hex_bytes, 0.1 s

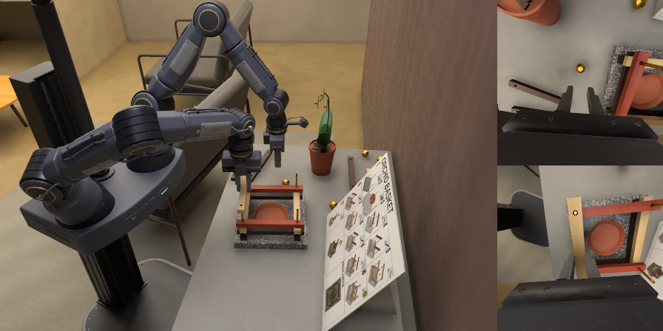R -62 785 960, -1 100 0, 100 1 -8, 19. L 51 825 1142, 1 100 0, -8 0 -100, 27. Base. Camera 937, -4 59 81, 100 6 0

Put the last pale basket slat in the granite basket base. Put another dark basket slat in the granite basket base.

7FF7FC8CA800800800FFF7FD7FE7FC800800800B12800800800
